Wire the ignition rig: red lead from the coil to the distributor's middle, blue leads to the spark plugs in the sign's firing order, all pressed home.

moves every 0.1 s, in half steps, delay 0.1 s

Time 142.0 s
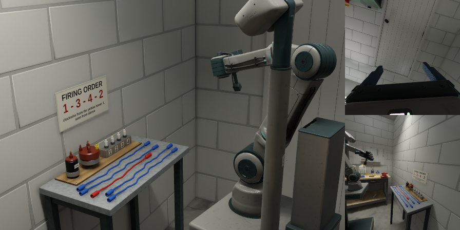C519 R575577642559507580424537553110e597557530

hold
B504500495
B515500483
B530499465
B544498449
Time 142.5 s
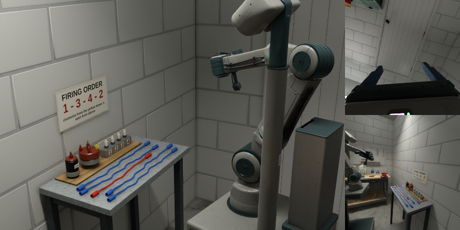C519 R576577646563507577426537557110e591557534

R498502504 B553497440
B558497436
R501500501 B558497436
B553497441
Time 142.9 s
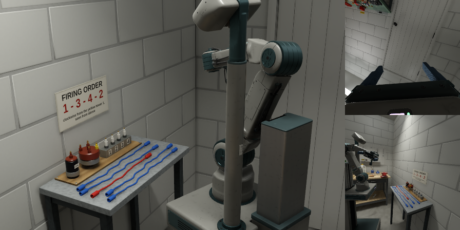C519 R578578662576507564438537569110e572557548

B544498451
B532499465
B517499482
hold
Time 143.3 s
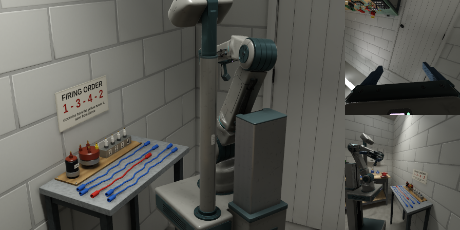C519 R581578671583507555447537576110e562557558

R500498496
hold
hold
hold
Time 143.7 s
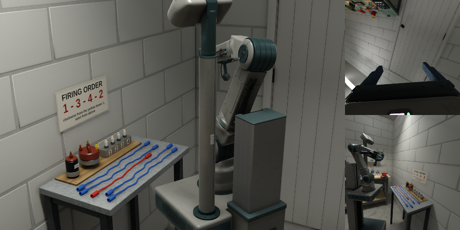C519 R580577671583507555447537576110e562557558

hold
B500500500
R500508500e500508500
R500522500e500524500
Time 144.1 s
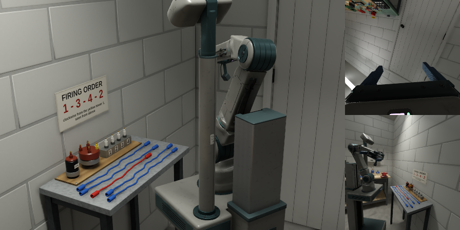C519 R580578670583507555446537576110e562557558

R500538500e500538500
R500548500e499542502
R500550500e499540502
R500548500e499540502
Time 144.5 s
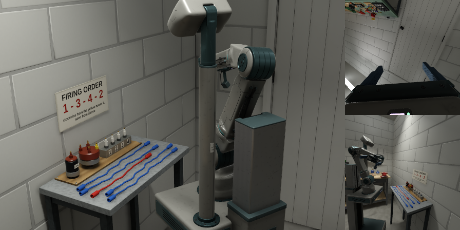C519 R580588670583507555447537576110e562566558

R500542500e500540500
R500538500e500540500
R500538500e500540500
R500540500e500540500
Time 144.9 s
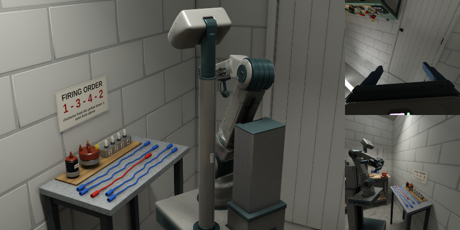C519 R580597670583507555447537576110e562575558

R500536500e500540500
R500526500e501542498
Re501526498
R500502500
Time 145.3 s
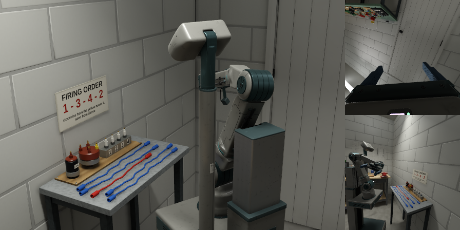C519 R580603670583507555447537576110e562582558

hold
hold
hold
hold
R499502502502500501500
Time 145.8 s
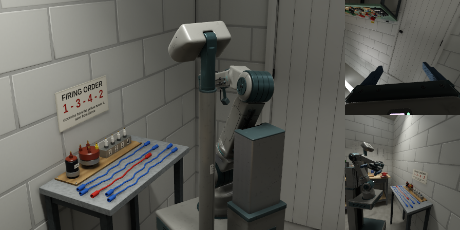C519 R580603670583507555447537576110e562582558

R493506505503500506500
R483512509505498512500
R471518513507498516500e486492513
R463526516510500522500e476488518
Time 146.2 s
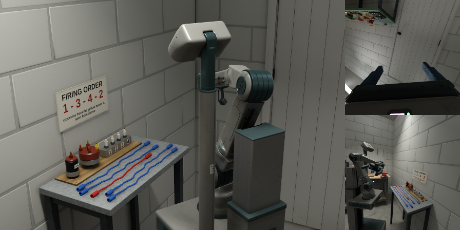C519 R577605672582511556443530577110e561581560

R454534520513500529500e474488524
R446542522517500535500e474486529
R436552523518502541500e469484533
R424562523517504547500e463484539
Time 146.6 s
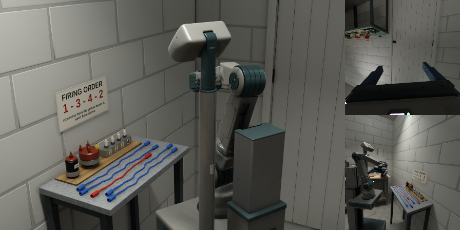C519 R565614677578524558439504579110e555578566

R414570521516508551500e461486542
R407578517516512556500e460488549
R397588514516518560500e458488552
R388594506514524564500e456490555
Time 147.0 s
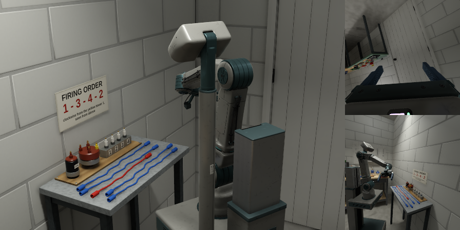C519 R545631682568547556452470583110e546575577

R382602496512528567500e455492557
R376606486509536568500e456496560
R371608476505544568500e454500563
R364610463499550566500
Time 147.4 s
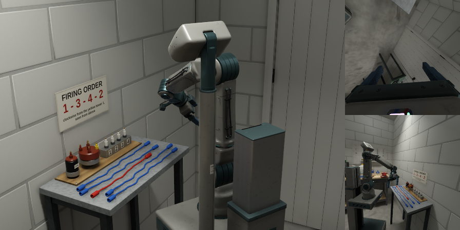C519 R517654680551573545496449586110e536574590

R365606449493556563500
R364598439488562560500
R363590430484568555500e462512566
R366580420478572550500e466516566
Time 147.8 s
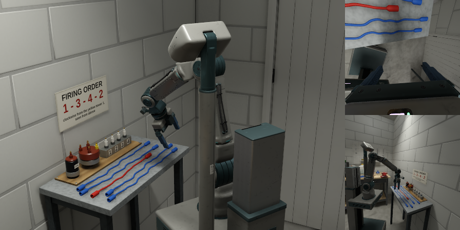C519 R487675668528594521555466576110e526576605

R374568415473576542500e467520564
R377554413468576535500e468522560
R382540413465574528500e471524557
R390528415465572521500e475524555
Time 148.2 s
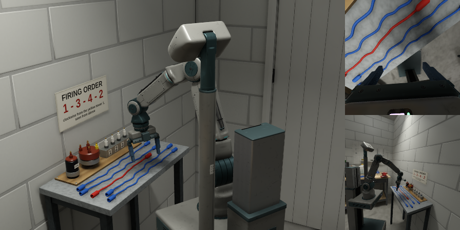C519 R459688649504599490593500536110e519581618

R399516418461570515500e477524551
R410506424460564509500e480524546
R418498434462558506500e485524542
R429494443464552502500e487522539
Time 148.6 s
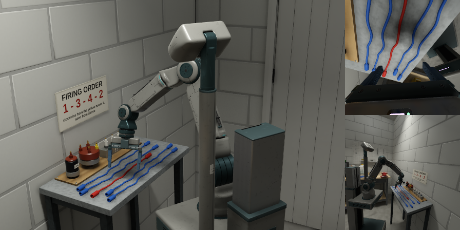C519 R439690633485592464598511486110e515586629

R439490453468544500500e490520533
R449488461470538499500e491518527
R459488467476530498500e494516522
R470490476480522498500
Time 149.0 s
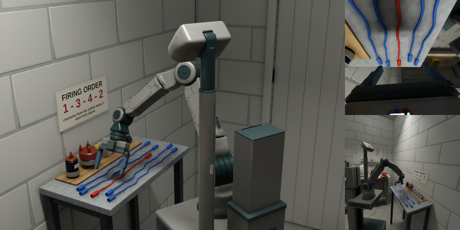C519 R427688624473583451590504456110e513590635

R480492486487514499500
R490496494493508500500
hold
hold
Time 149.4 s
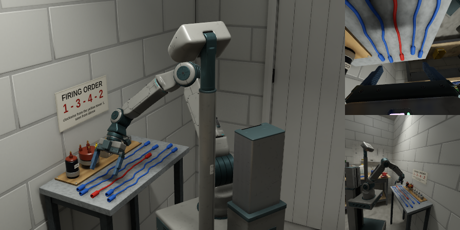C519 R424687622469579448586500449110e512591636

R497506494500500500460
R491516483500498500460
R486524476501498498460
R481530473501498498460
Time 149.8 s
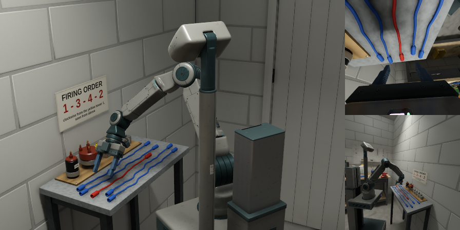C519 R422690620470580448587500450058e510593637

R476538465500498500469
R474544462
R479544465
R484540472
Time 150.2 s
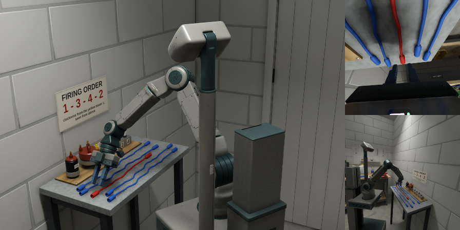C519 R417699612471580447587500451027e502597639

R488534481500500500500
R494528487
R497514494
hold
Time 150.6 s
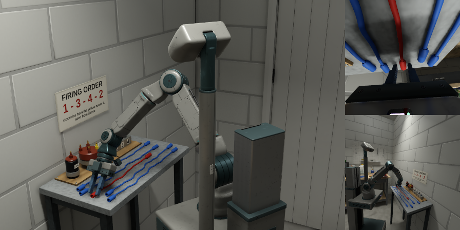C519 R415705609471580447587500451027e498601640

hold
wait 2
R500500500500500500473
hold
hold
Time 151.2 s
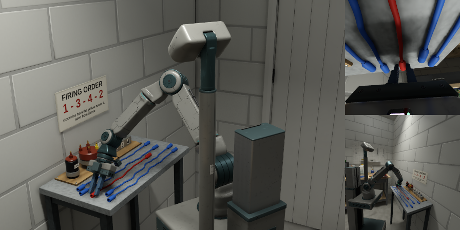C519 R415705609471580447587500451016e498601640

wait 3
R502496501
R501478503508496502500
R500456504516490505500
R496442511526482506500
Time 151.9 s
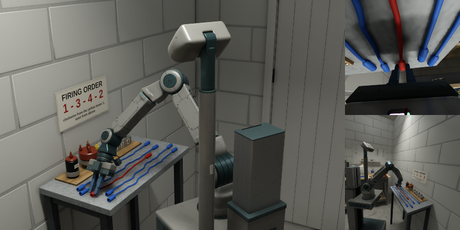C519 R415701609471581450588503453016e499597636

R491438520537474508500
R486442529545468510500
R482450536549466512500
R480454539550466510500e508476454
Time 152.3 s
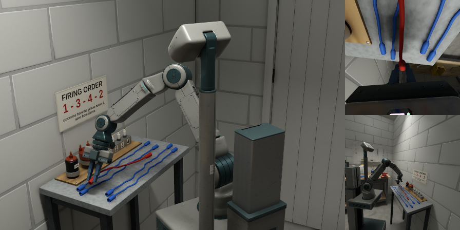C519 R412688614474591469595519475016e502588622

R478452538551466511500
R478452538550466513500
R479452536550466513500
R475456539550466513500
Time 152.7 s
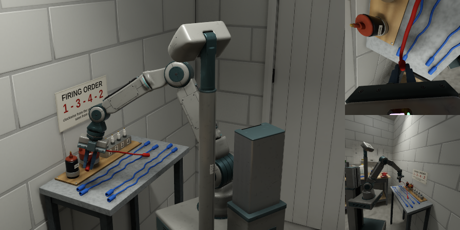C519 R408678622470595498595530509016e504584613

R473460538551466511500
R472468539551466511500
R472474539550466513500
R471478541550466513500
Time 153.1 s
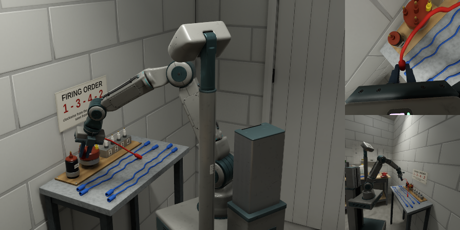C519 R402670631460588525586527544016e505582607

R471478541550466513500
R468476539550468513500
R465480540547470511500
R453494542537474508500
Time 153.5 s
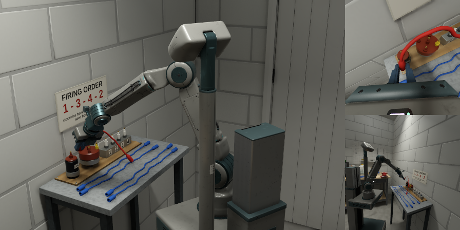C519 R396665639444571543569511571016e504582602

R443508546526482506500e457522514
R450512538516490505500
R466508527510494503500
R484502512
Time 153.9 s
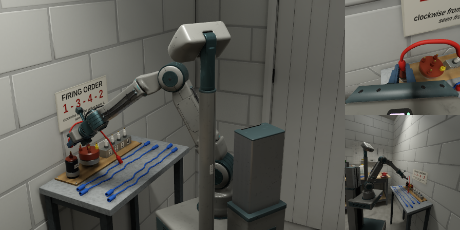C519 R385666648437561547560501580016e496586605

hold
R502498501
hold
hold
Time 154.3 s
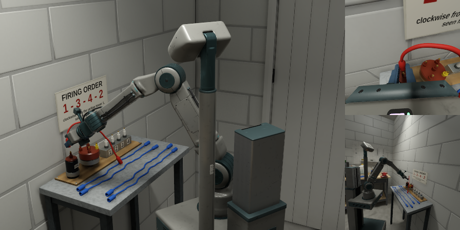C519 R384666649436560548560500580016e495586605

hold
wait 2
R507508495504500500500
R512518491506500501500
R508520493504500500500
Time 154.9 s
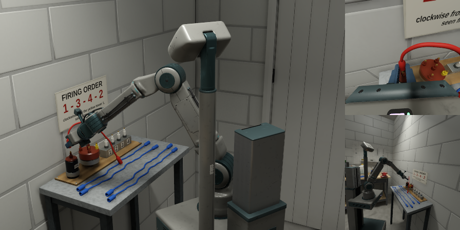C519 R386668648436559549560498580016e495586604

R503518499
R502516501
R503516499
R502516501
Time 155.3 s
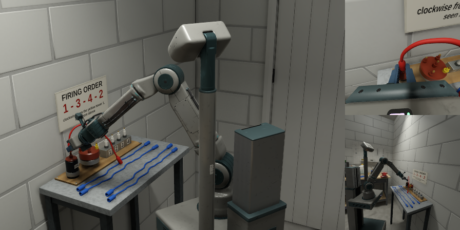C519 R386672648436559549560497580016e493587604

R500518500
R500518500
R501520498
R500524500
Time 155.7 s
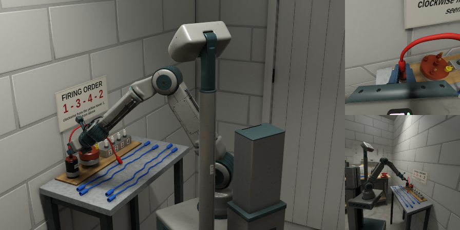C519 R386675648436558550560498580016e492588605

R500530500
R500536500
R503538499
R501540498
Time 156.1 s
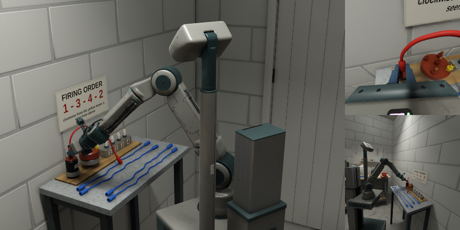C519 R386676648434556551560498580016e491589606

R501538498
R503526499
R502514501
R502504501
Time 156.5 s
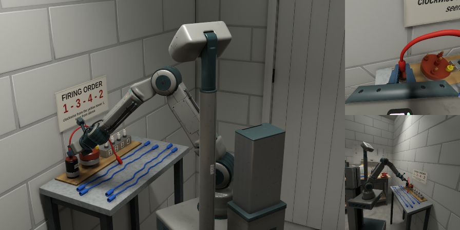C519 R386676648435557550560498580016e491589606

R501496498
R501494498
hold
hold
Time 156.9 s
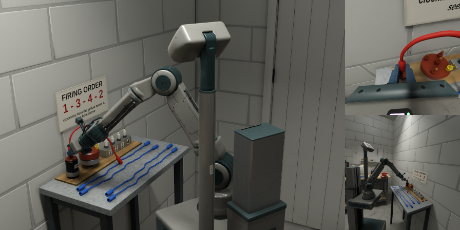C519 R386676648436559549560497580016e492588605

R503498499500500500500
hold
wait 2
R500498500
hold
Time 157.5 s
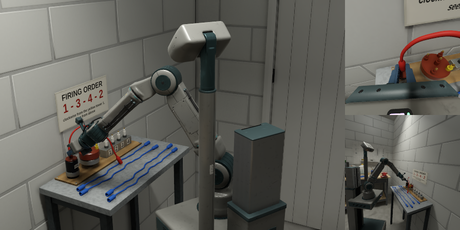C519 R386676648436560549560498580016e492588606

hold
hold
R500500500500500500510
R500500500500500500509
R503500499
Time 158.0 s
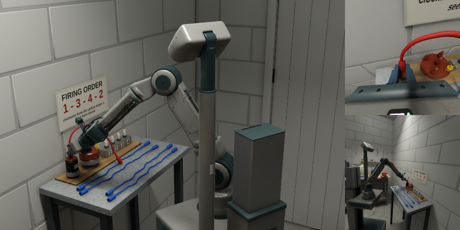C519 R386676648437560549560498580026e492588606

hold
R504498498
R515490490502500501500
R533480480
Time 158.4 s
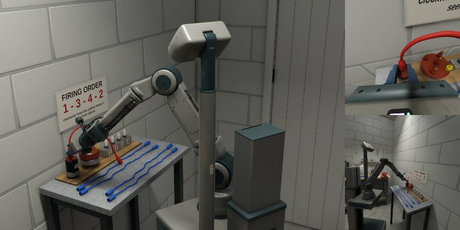C519 R386675648437559549560497580025e493587605

R555470474501498498500
R574474480501496491500
R587494514500490479500
R593516547499486469500
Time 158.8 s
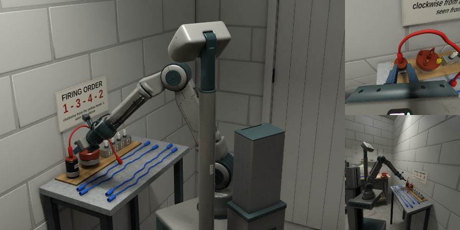C519 R399670643438562548557494582025e506581601

R587526562499484467500
R578526561499484469500e535494535
R573528561501484470500e533498547
R577530566500484468500e532502549
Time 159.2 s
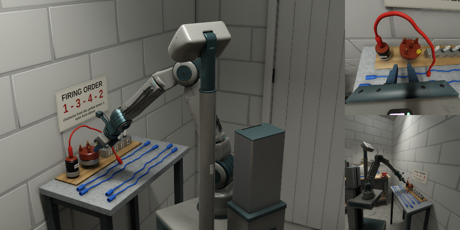C519 R418675656448575542545482587025e514579607

R577528563500482468500e528504544
R569524556500484472500e524504539
R558520548500486477500e519504532
R543514534499490481500
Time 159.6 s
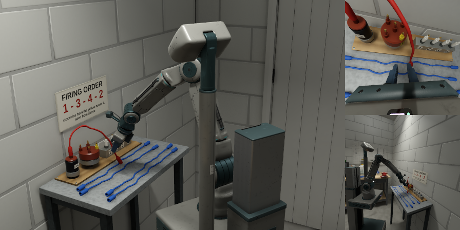C519 R434681669461584537530474592025e520580615

R526508522500494488500
R512504511
R505500503501500498500
hold
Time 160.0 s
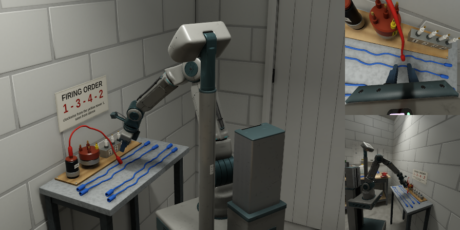C519 R439683673466587535525472593025e521580617

hold
hold
R496518507502498501500
R494538515501496503500
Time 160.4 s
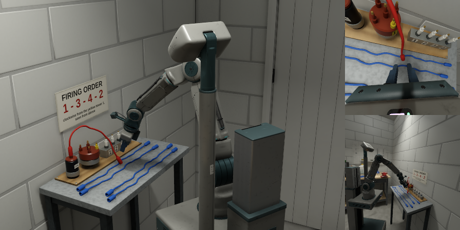C519 R439683673466587536525472593025e520581618

R491554520502494504500
R489558523502492504500
R483554520502494504500
R481546521503496502500
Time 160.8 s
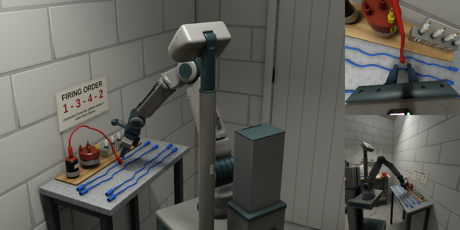C519 R436694677462586535521471593025e512585624

R480532514502498501500
R482522511
R490510506
hold
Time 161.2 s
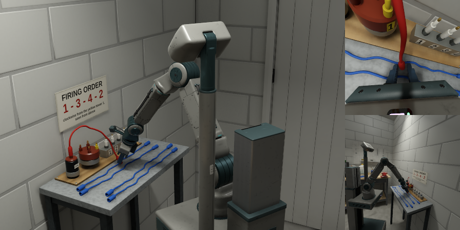C519 R432701680461585535520470593025e506589627

hold
R502500501
hold
hold
R500500500500500500475
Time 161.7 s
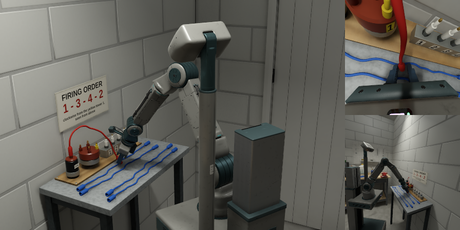C519 R432701680461585535520470593025e506588627

hold
hold
hold
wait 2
R498486499
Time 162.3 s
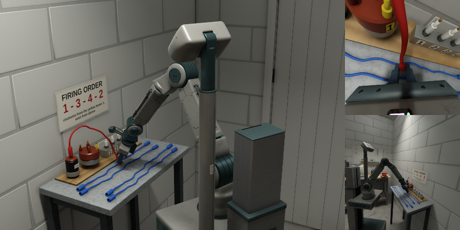C519 R432701680461585535520470593016e506589627

R498464499498500503500
R491438495495504509500
R478416490495508513500
R463402481492512518500
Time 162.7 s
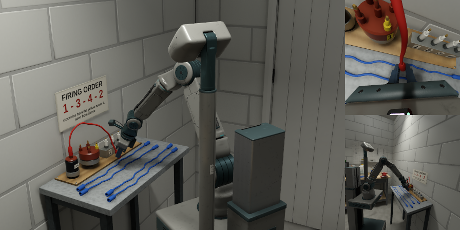C519 R430689679458584535524474593016e515585626

R447394472488514525500
R430400466485518533500
R412414460483520537500
R406444471486516531500
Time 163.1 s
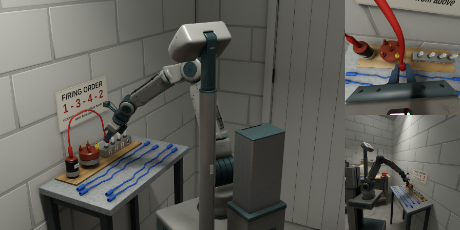C519 R415667672444576533541491591016e518582620

R412478495491512520500
R429502514495506513500
R452510516
R475506511
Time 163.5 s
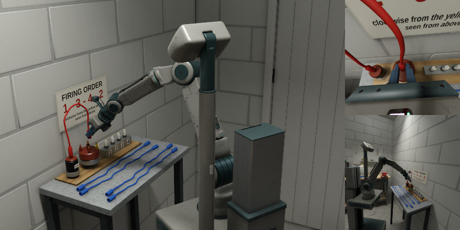C519 R400665673437571533546500589016e509586623

R491502504500502500500
hold
R500500500500500500500
hold
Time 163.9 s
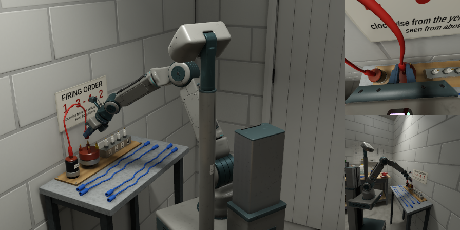C519 R398666674437571533546500589016e508587624

hold
hold
R504510500
R507520500502500501500
R505520499
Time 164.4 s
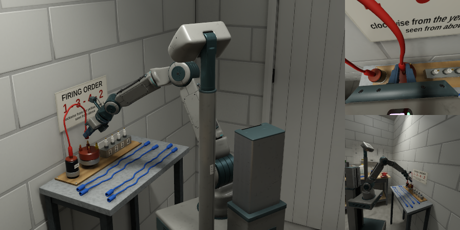C519 R399667674437571533546500589016e507587623

R503516499
R500516500
R500516500
R500516500
